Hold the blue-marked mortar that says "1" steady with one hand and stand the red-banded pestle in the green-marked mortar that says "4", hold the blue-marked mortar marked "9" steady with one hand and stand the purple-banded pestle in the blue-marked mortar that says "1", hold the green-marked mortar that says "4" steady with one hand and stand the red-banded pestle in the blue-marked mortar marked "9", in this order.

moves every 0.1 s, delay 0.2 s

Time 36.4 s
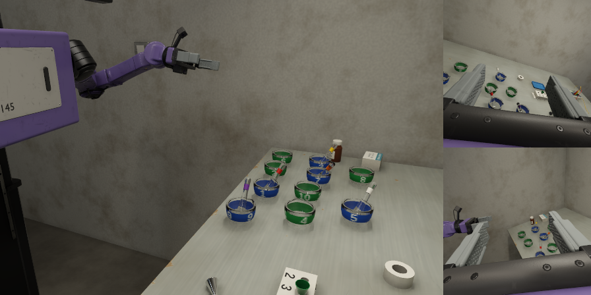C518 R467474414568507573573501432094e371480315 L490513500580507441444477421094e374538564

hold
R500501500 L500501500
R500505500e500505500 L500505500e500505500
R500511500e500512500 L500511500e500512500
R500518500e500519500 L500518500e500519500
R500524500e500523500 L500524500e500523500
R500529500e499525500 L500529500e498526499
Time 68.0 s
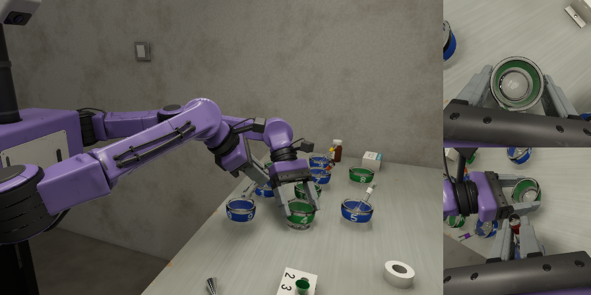C518 R525574423565570531506535407014e426553353 L549598424523577440406500465074e463557497

R496515501
R495523501
R494526502
R495523501e499515494
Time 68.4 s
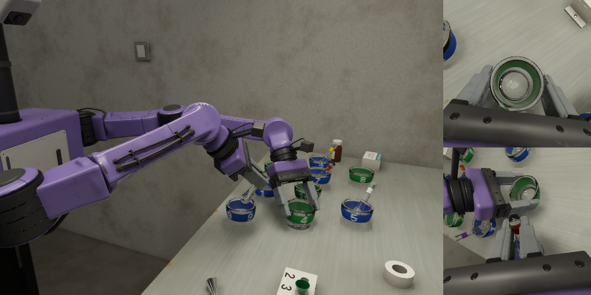C518 R524577423565570531506535407014e426555352 L549598424523577440406500465074e463557497

R496519501
R498514501
R498510501
R499506500
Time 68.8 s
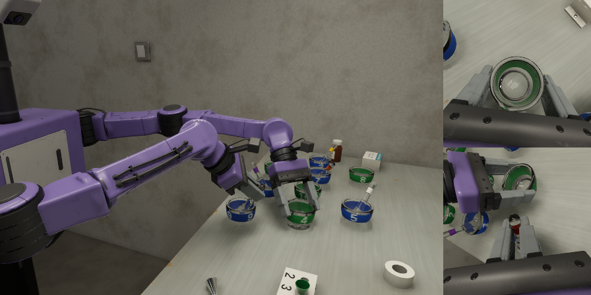C518 R522585424565570531506535407014e426559351 L549598424523577440406500465074e463557497

hold
hold
R499500500500500500522
hold
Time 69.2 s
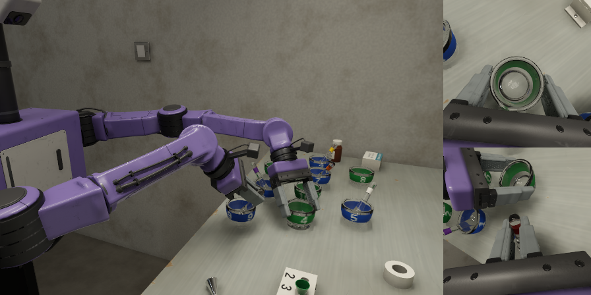C518 R522588424565570531506535407014e426561350 L549598424523577440406500465074e463557497

hold
hold
L500499500499500499520
hold
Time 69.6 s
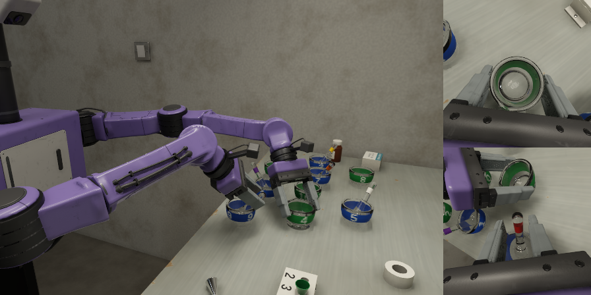C518 R522588424565570531506535407036e426561350 L549598424523577440406500465074e463557497

L500499500500500500500
hold
hold
hold
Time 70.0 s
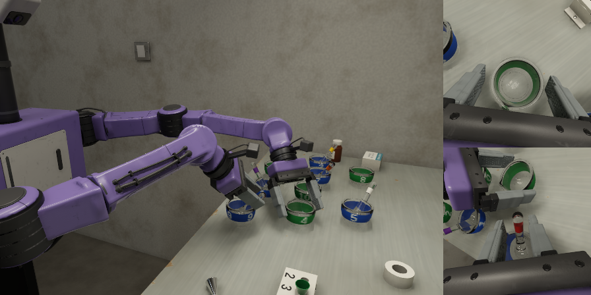C518 R522588424565570531506535407036e426561350 L549598424523576440406500465094e463557498

hold
hold
hold
L500501500
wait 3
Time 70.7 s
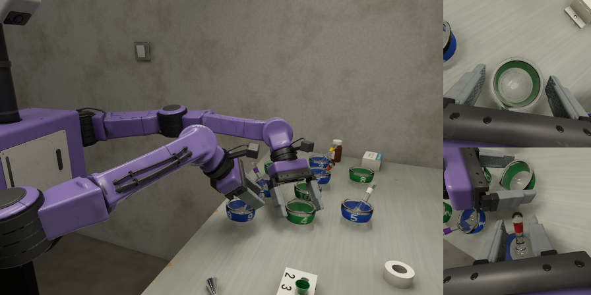C518 R522588424565570531506535407036e426561350 L549598424523577440406500465094e463557497

R496495498 L499493501
R491490496 L499484503
R485483493 L498473504
R481477490 L497465506
R480469489 L495457509
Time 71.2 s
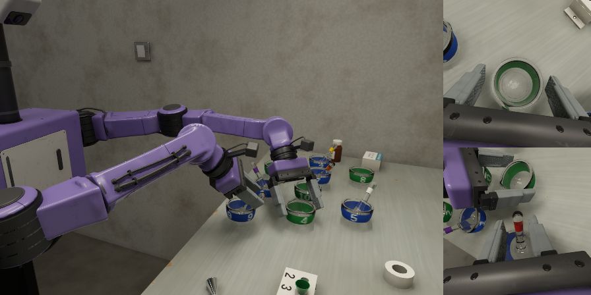C518 R521586423565570531507535407036e425560349 L549596424523577440406500465094e463556497

R480463489 L494452513
R483458491 L493449516
R486457494 L493450517
R491464496 L494458514
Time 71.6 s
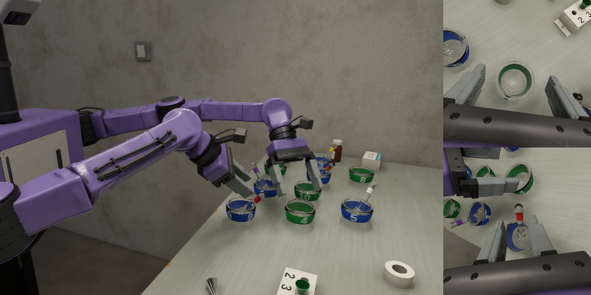C518 R514577420565569531506535407036e422555343 L548582427523577440407500465094e462550499

R494473498 L495469511
R497485498 L497484506
hold
L500499500
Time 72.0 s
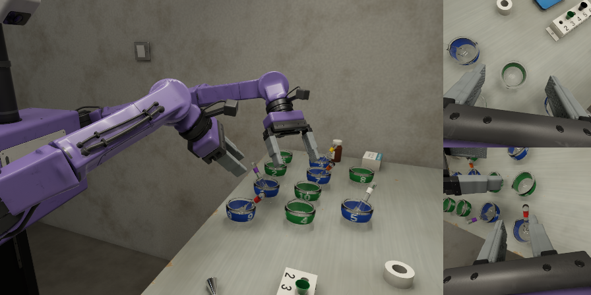C518 R510564418565569531506535407036e420549342 L546567432523577440406500465094e460543502

hold
hold
hold
hold
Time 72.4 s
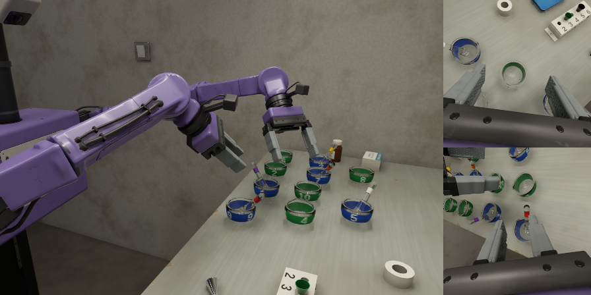C518 R510562418565570531506535407036e420548342 L546565433523577440406500465094e460542502

hold
hold
hold
hold
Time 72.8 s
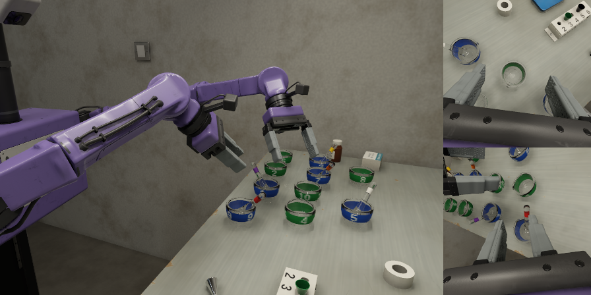C518 R510562418565570531506535407036e420548342 L546565433523577440406500465094e460542502

hold
hold
hold
hold
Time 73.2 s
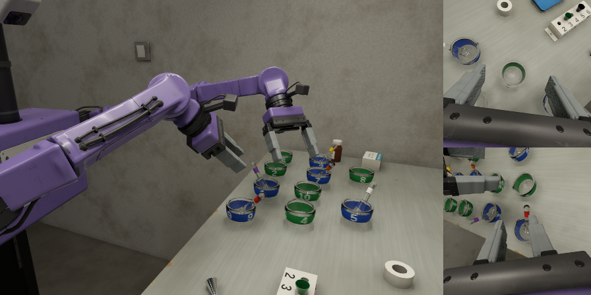C518 R510562418565570531506535407036e420548342 L546565433523577440406500465094e460542502

done
